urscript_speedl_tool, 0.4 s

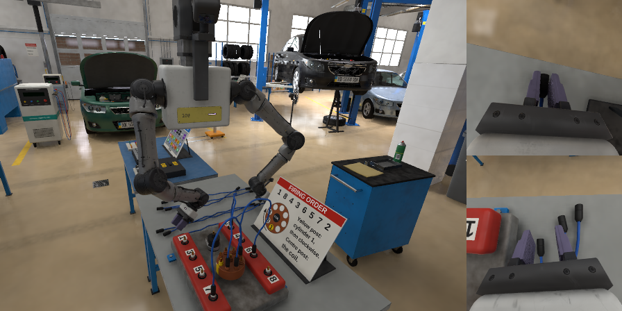R -250 780 1013, -58 65 -49, -64 0 77, 38. L 241 807 1300, 50 81 31, 53 0 -85, 17. Base. Camera 849, 1 37 93, 100 -4 0

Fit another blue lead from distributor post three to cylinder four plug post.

speedl(in_tool([0.052, 0.078, 0.038, 0.07, 0.01, -0.06]), a=5) # right
rq_move(92) # right
speedl(in_tool([0.000, 0.000, 0.000, 0.00, 0.00, 0.00]), a=5) # left
rq_move(254) # left
set_base([0.000, 0.000, 0.000])
